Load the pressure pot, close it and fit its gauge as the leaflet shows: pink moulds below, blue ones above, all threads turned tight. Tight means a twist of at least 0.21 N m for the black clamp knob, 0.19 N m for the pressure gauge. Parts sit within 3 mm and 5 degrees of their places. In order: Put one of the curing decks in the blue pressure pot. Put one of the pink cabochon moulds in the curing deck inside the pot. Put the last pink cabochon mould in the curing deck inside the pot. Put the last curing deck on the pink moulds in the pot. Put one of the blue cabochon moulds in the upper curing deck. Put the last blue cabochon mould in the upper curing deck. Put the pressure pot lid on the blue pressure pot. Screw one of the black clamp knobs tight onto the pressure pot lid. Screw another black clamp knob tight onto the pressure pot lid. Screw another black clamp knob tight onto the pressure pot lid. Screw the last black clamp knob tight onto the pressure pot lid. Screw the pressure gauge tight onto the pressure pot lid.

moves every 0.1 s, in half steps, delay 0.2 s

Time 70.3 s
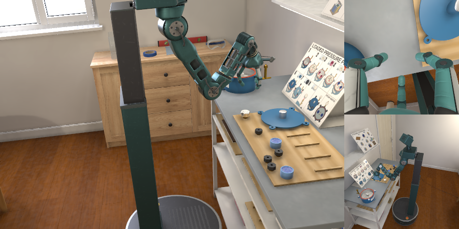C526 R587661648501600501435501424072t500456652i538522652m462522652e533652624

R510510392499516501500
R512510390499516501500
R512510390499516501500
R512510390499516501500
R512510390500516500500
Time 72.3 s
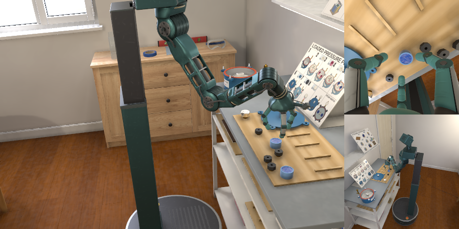C526 R595672555500600501410500457072t500456652i538522652m462522652e534646583

hold
R501518501
R501536501
R500546503
R500546503
R499540501
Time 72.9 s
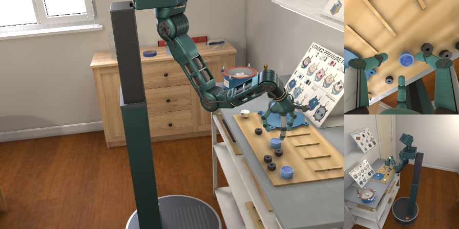C526 R595676555500600501410500457072t500456652i538522652m462522652e533647584

R500530500
R500516500
R500506500
hold
hold
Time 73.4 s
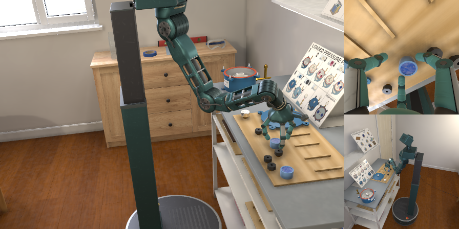C526 R595685556500600501410500457072t500456652i538522652m462522652e531649586

Ri498499501m502499501
hold
Ri498499501m502499501
Ri497498501m503498501
Ri497498501m503498501
Ri496498500m504498500
Ri496498500m504497500
Ri496498500m505497500
Ri496498500
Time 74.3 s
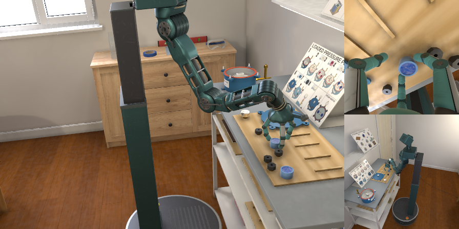C526 R595685556500600501410500457065t500456652i534520654m466519654e531649586

Ri496498500m505497500
Ri496497499m505497499
Ri495497499m506497498
hold
hold
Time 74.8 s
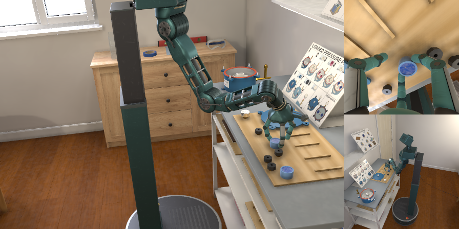C526 R595685556500600501410500457058t500456652i530517654m472516654e531649586

R500496500m504498499
R500480503
R501460511500498500500
R498448536500494500500
R493448563500490500500
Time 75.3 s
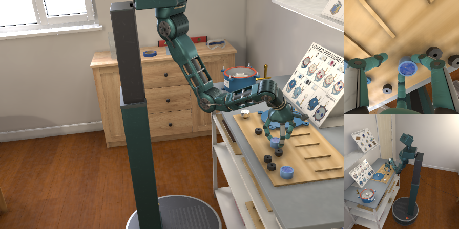C526 R595683556500600501410500457057t500456652i530517654m473516653e531649586

R490456590499486501500
R491466607499484501500
R490476614500482500500
R489484615501482501500
R489486615501480501500
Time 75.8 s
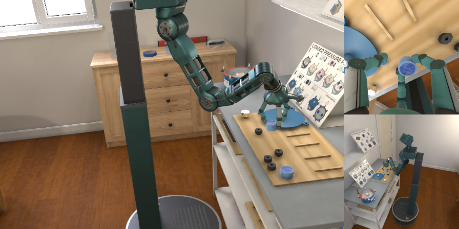C526 R594671573500600499414500448057t500456652i530517654m472516653e532651592

R490486617501478501500
R490486617501476501500
R490486617503474500500
R490486617503474500500
R490486614500474500500
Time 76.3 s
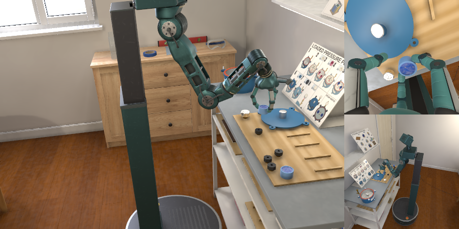C526 R592667604500600499426499433057t500456652i530517654m472516653e531653604

R490484614500474500500
R489484615503472500500
R490486617503472500500
R492488615501472501500
R492486615500472500500
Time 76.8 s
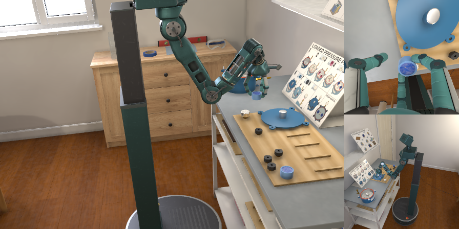C526 R590663634500600500444500417057t500456652i530517654m472516653e533653616

R489486615500472500500
R489484615503474500500
R489484615503474500500
R490486617503474500500
R490486614500474500500
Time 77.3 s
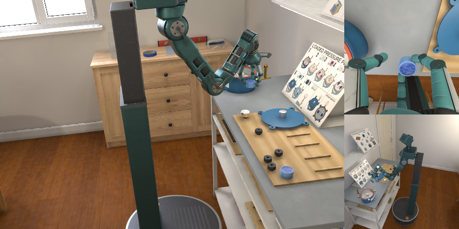C526 R588660664500600499466499406057t500456652i530517654m472516653e538648630

R492486615500476500500
R490484617501476499500
R489484615503476500500
R489486615503478500500
R489488615503480500500
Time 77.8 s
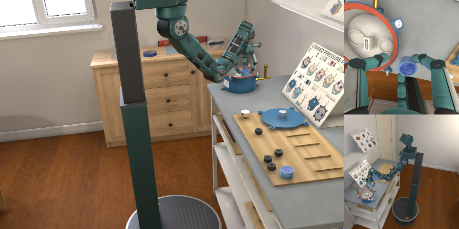C526 R586657695500600499488499401057t500456652i530517654m472516653e542640647

R490492614501482499500
R492498605501484499500
R493510593501488499500
R496522565503492500500
R498530538503494500500
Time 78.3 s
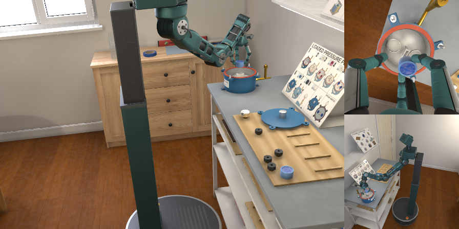C526 R583654724500600499506499400057t500456652i530517654m472516653e544626664

R502522515
hold
R501500499
hold
R499502499
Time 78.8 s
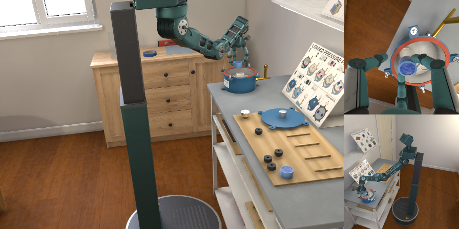C526 R582659734500600500511500401057t500456652i530517654m472516653e544620668

R501512499
R501522499
R500532497
R500538497
R500538500
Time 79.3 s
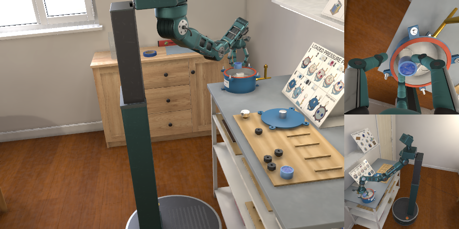C526 R583662734500600500511500401057t500456652i530517654m472516653e543621668

R500534500
R500528500
R500524500
R500516500
R500512500
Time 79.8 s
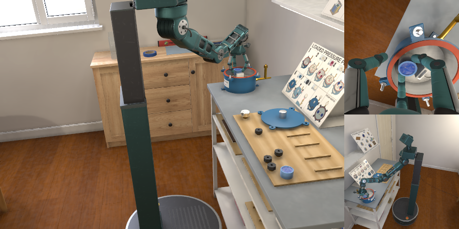C526 R582671734500600500511500401057t500456652i530517654m472516653e542624667

R500508500
R500506500
hold
hold
hold
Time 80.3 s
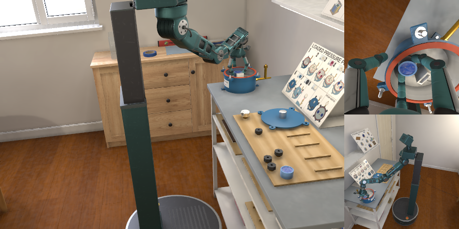C526 R583674734500600500511500401057t500456652i530517654m472516653e542625666

Ri498499500m502499500
R500498500i499500500m501500500
R500496500t500499500i501500500m499500500
R500492500t500498500i501501500m499501500
R499478499t500497500i502501500m498501500
R500460497t500496500i503501499m497501499
R501438493500502500500t500496500i507504499m493504499
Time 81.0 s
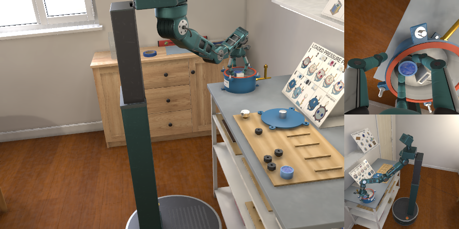C526 R583673734500600500511500401060t500455652i531518654m471517654e542624666

R502428480500504500500t500498500i507504499m491505499
R502438446499508501500t500501500
R503458412499514501500t500503501
R503478394499518501500t500504501
R504492386499520501500t500503500
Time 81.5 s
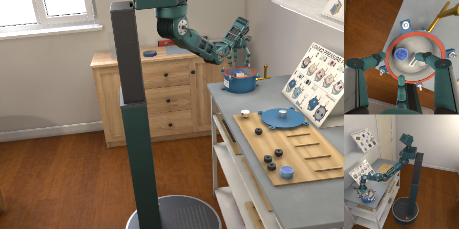C526 R583658727500600501507501400074t500452652i538522653m462522653e543625665

R506502385497522500500
R504508386497524500500
R504510386499526501500
R504510386499526501500
R504510386499528501500
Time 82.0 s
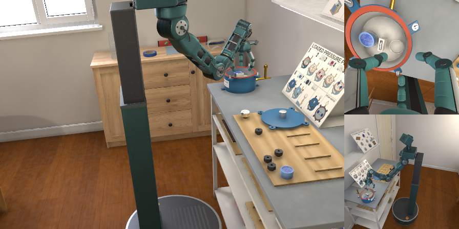C526 R583657698500600501487501401073t500455652i539522653m461522653e541639649

R504510386497530500500
R504508386497530500500
R504508386499530501500
R504508386499532501500
R506508388499532501500
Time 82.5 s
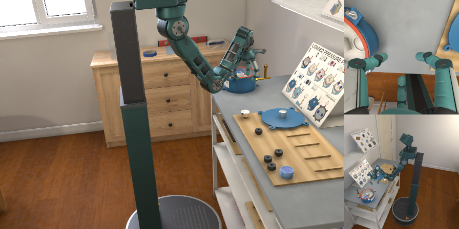C526 R584659668500600501462501407073t500455652i539522653m461522653e537648633

R506508388497534500500
R504508389497534500500
R504506389499534499500
R503508388500534500500
R503508388499534501500
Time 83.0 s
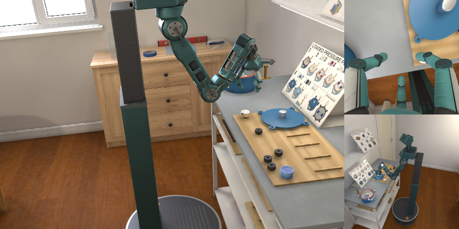C526 R585661639500600500436500423073t500455652i539522653m461522653e532653620

R504508389499534501500
R506506388497534500500
R506506388497534500500
R504508389497534500500
R504508389499534499500
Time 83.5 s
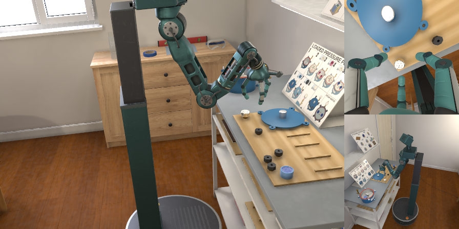C526 R585662610500600501416500446073t500455652i539522653m461522653e528655608

R506506388499534499500
R506506388500534500500
R506506388499532501500
R503508388497532500500
R504506389497530500500
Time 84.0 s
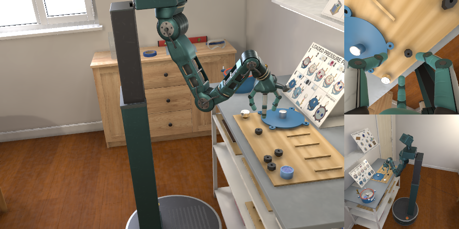C526 R586664580500600501403500474073t500455652i539522653m461522653e528654598

R504508389499528499500
R506506388499528499500
R503508388499528499500
R503506388497526500500
R504506389497524500500
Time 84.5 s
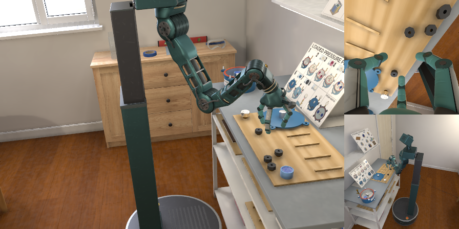C526 R587666551500600501400500501073t500455652i539522653m461522653e529650586

R506506388499522499500
R506510391499520499500
R504510399499518499500
R503512412499514499500
R503516433499510499500
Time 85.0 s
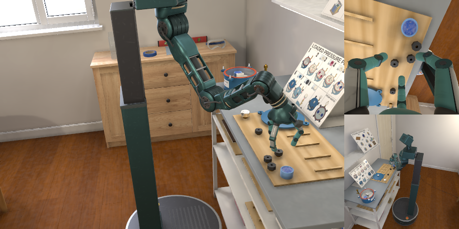C526 R587669522500600501402500521073t500455652i539522653m461522653e532642572

R503518454497508500500
R503512479
hold
R500500500500500500500
hold
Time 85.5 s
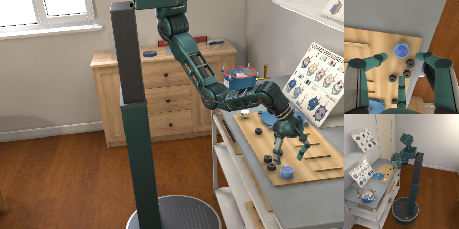C526 R588672509500600500404500528073t500455652i539522653m461522653e533635564

hold
R501518501
R501536501
R500548503
R499546501
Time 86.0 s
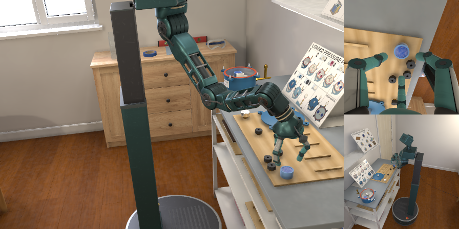C526 R588674509500600500404500528073t500455652i539522653m461522653e533636564

R500540500
R500530500
R500518500
hold
hold
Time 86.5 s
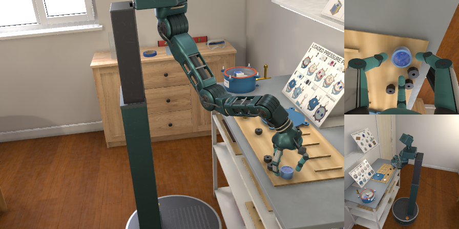C526 R588684509500600500404499528073t500455652i539522653m461522653e532638566

hold
Rt500506501i497498501
hold
Rt500506500i497498501
Rt500507500i496498500
Ri495497500
Rt500504500i495497500
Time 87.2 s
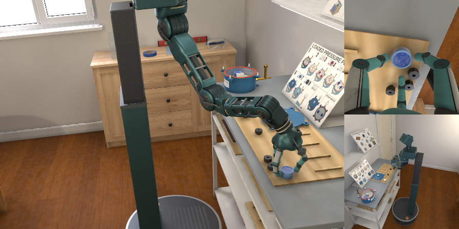C526 R588685509500600500404500528067t500461653i536521654m461522653e532638566

Ri495497500
Ri495497500
Ri495497500
Rt500501499i495497499
Rt500502499i495497499
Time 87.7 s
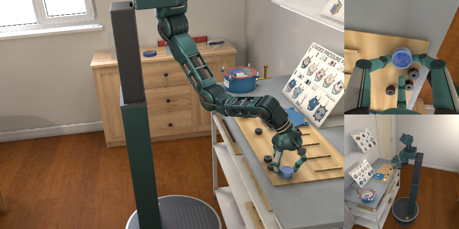C526 R588685509500600500404500528059t500466653i530517654m461522653e532638566

Rt500503498
Rt500504499
Rt500505499
R499496501t500505499
R499482504
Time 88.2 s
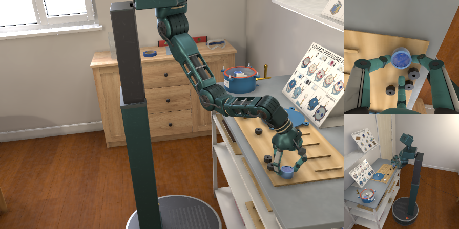C526 R588685509500600500404500528057t500466652i528516654m461522653e532638566

R499464510500498500500
R500454530500492500500
R499454555500484500500
R498466581500474500500
R497478597500468500500
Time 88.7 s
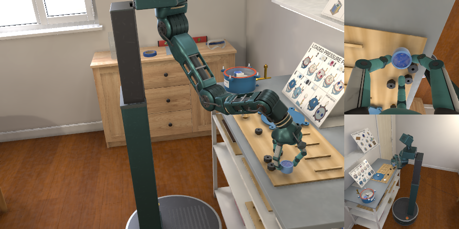C526 R588679512500600500403500526057t500467652i528516654m461522653e532638567

R498488602500464500500
R498494599501464501500
R497500594501462501500
R497502588501462501500
R497500585503462500500
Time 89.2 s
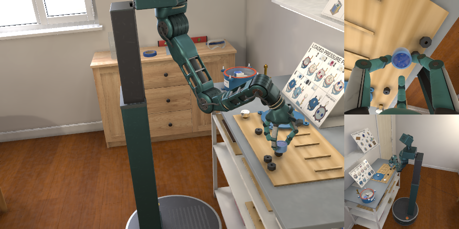C526 R587673535500600499400500499057t500467652i528516654m461522653e530646578

R498500584503464500500
R498500584501464501500
R498500584501462501500
R498500584500462500500
R497502585500464500500
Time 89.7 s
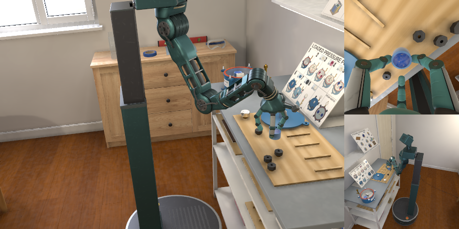C526 R587673558500600500406500466057t500467652i528516654m461522653e528651587

R497500588501464501500
R497500591503462500500
R497500597503462500500
R496504601501464501500
R497506594500470500500
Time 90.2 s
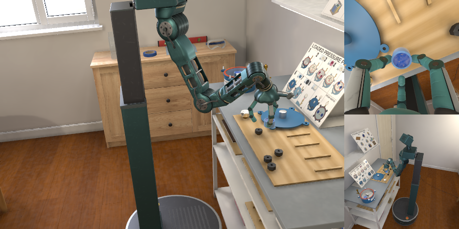C526 R587673580500600499423500436057t500467652i528516654m461522653e526654596

R497508582500476500500
R497512564501484501500
R500514545503490500500
R499510523501494499500
R499504507
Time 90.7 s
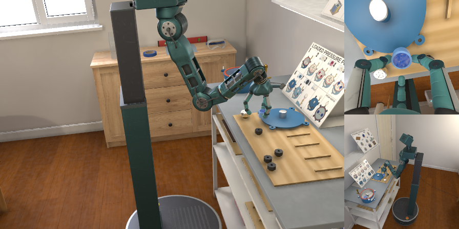C526 R586675603500600499441499419057t500467652i528516654m461522653e525656604

hold
hold
R500494500
R500484500e501484499
R500468500e500466500
R501454499e501454499
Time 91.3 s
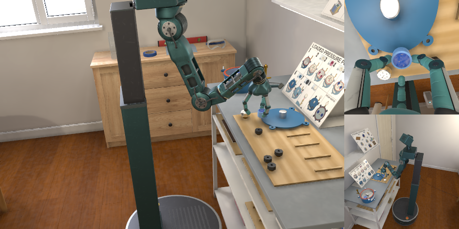C526 R586676606500600500444500417057t500467652i528516654m461522653e524656605

R500446500e507452498
R500446500e507454498
R500454500e503456500
R500458500e500456500
R500456500e500456500
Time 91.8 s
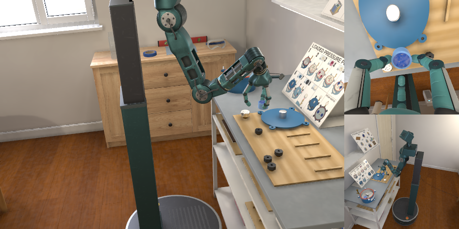C526 R586664606500600500444500417057t500467652i528516654m461522653e525646605

R499458501e500456500
R499462501e497458500
R500470500e493460502
Re494474500
hold
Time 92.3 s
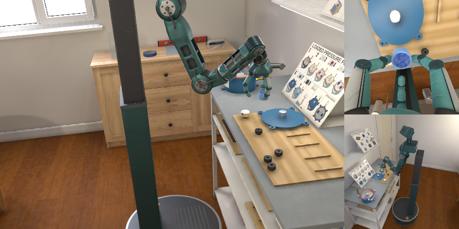C526 R586654606500600500444500417057t500467652i528516654m461522653e525635605

hold
hold
hold
R499498526500492500500
R496500555500484500500
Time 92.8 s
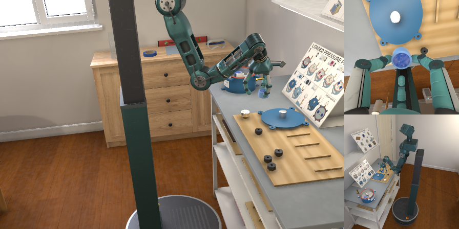C526 R586652606500600500444500417057t500467652i528516654m461522653e524632605

R496502580500474500500
R497504591500466500500
R499504592500462500500
R497504588501462501500
R497502582501462501500
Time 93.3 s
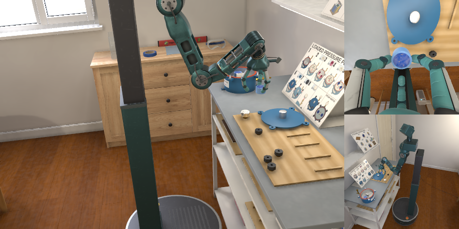C526 R586652620500600500458500409057t500467652i528516654m461522653e524632610

R496502580503462500500
R498502581501462499500
R498502584500462500500
R498504587500462500500
R498504587501462501500
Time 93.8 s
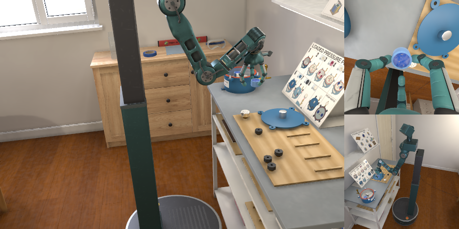C526 R586653642500600500492500400057t500467652i528516654m461522653e528630617

R497504588503462500500
R497502588503462500500
R497502585501462499500
R498502584500462500500
R498502581500462500500
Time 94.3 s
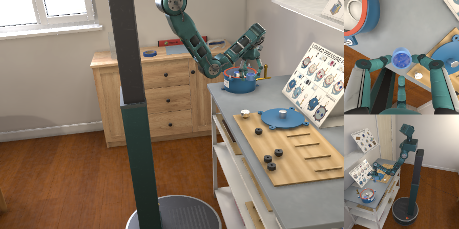C526 R585654665500600500526500403057t500467652i528516654m461522653e535626627

R499502579501462501500
R498504575503462500500
R497504572503462500500
R497506570501462499500
R498508565500462500500
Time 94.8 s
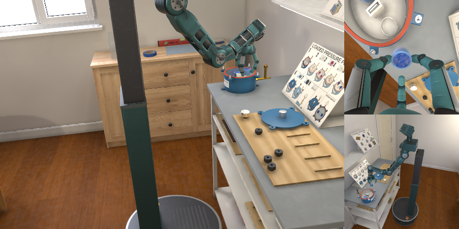C526 R585655686500600500557500418057t500467652i528516654m461522653e542618640

R499514555500466500500
R500516543501474499500
R500510524501486499500
R499502507
hold
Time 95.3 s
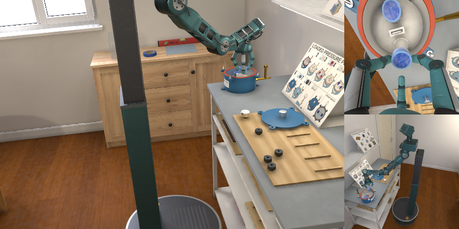C526 R585659702500600500580500440057t500467652i528516654m461522653e547608651

R500500497501500501500
hold
R500500500
R500502500
R500512500
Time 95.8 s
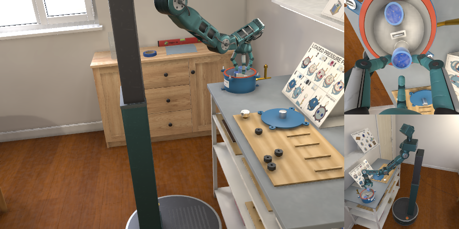C526 R585659702500600500581500442057t500467652i528516654m461522653e547607652

R500524500
R501534501
R500540500499500499500
R500538500
R500534500
